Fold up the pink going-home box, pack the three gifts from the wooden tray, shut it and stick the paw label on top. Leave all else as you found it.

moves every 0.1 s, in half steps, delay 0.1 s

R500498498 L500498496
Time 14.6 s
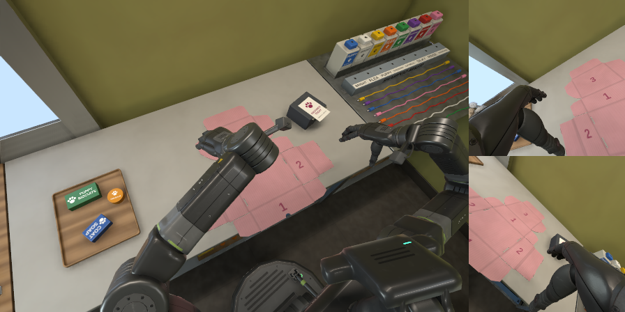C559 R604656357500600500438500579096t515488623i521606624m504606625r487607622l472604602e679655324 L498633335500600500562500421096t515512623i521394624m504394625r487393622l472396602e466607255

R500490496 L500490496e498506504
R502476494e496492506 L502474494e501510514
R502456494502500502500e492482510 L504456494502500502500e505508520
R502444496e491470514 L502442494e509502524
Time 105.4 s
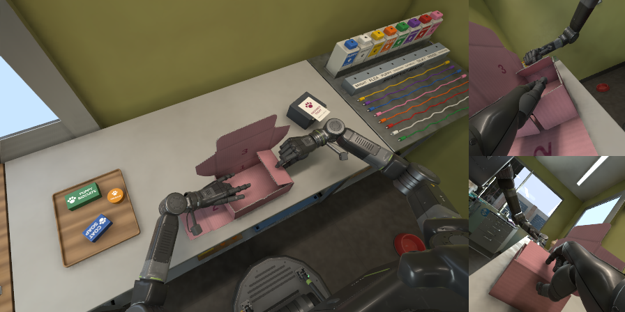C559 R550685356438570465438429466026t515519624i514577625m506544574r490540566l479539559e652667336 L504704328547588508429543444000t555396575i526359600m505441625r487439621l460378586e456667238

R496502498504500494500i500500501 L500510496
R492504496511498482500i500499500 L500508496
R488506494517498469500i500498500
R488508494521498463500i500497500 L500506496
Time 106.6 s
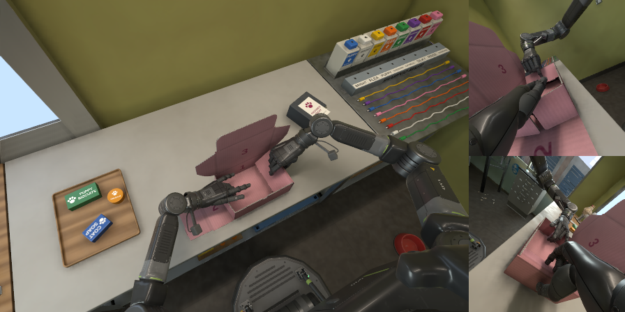C559 R547693355491599494414489451025t515519624i515575626m506544574r490540566l479539559e643651347 L503704328547588507429542444000t555396575i526359600m503438625r487439621l460378586e456667238

R494522496521500463500
R496518496521500463500
R498514498521500465500e451470516
R500512498521500465500
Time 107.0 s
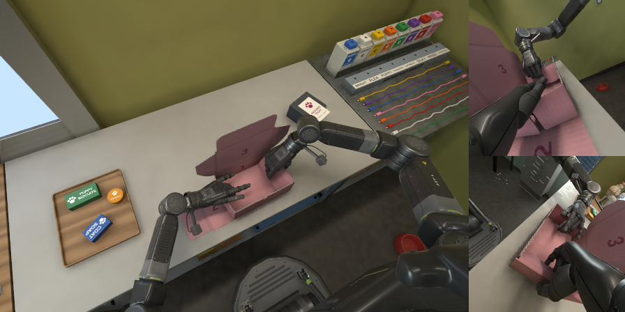C559 R547697355512599506414514451025t515519625i515574626m506544574r490540566l479539559e636648350 L503704328547588507429543444000t555396575i526359600m503439625r487439621l460378586e456667238

R500510500517500469500
R500506500509500482500i499499500
hold
R502498498t500501500i499500500
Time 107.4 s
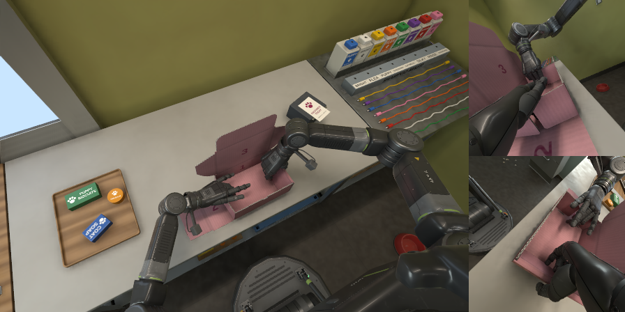C559 R547699355529595515418533454025t515519625i515573626m506544574r490540566l479539559e628643352 L503704328547588508429543444000t555396575i526359600m503439625r487439621l460378586e456667238

hold
hold
R502502498t500502500i500498500
R504504498t501513498i502487498m500500498r500500499l500500499
R504504500t502524494i503476493m500500497r500500497l500500497
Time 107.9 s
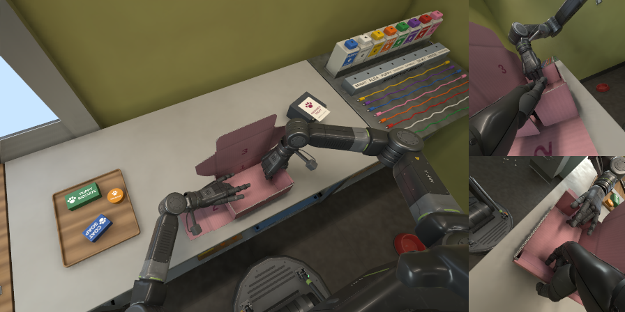C559 R547699355528595515418532453025t515519625i514574626m506544574r490540566l479539559e628643352 L503704328547588508429543444000t555396575i526359600m503439625r487439621l460378586e456667238

R506502500t503530490i505470489m500500497
Ri503478491m500500497r500500497
R502498498t502525491i503479492m500500497r500500497l500500498
R500498498t502523492i502486495m500500497l500500498
